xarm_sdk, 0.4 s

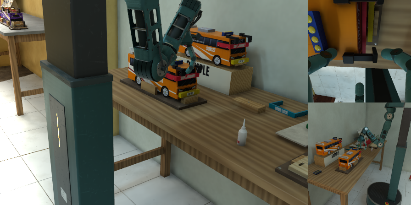R 349 152 161, -10 7 -99, -48 -88 -1, 90, tips 0 -55 152, 46 26 152, -45 26 153. Base. Camera -436 -806 481, 55 76 -36, 82 -58 3
arm.set_servo_cartesian([348.8, 151.6, 160.9, -179.2, 6.7, -28.7])
arm.set_gripper_position(515)
arm.move_thumb(0.0, -54.6, 152.3)
arm.move_index(45.7, 26.4, 152.3)
arm.move_middle(-45.0, 26.0, 152.7)
base.move(0.0, 0.0, 0.0)

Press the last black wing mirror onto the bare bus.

arm.set_servo_cartesian([359.4, 146.6, 203.4, -172.6, 6.5, -32.1])
arm.set_gripper_position(505)
arm.move_thumb(0.0, -52.8, 152.3)
arm.move_index(46.1, 26.4, 152.4)
arm.move_middle(-45.1, 25.8, 152.0)
base.move(-0.1, 0.0, 0.0)
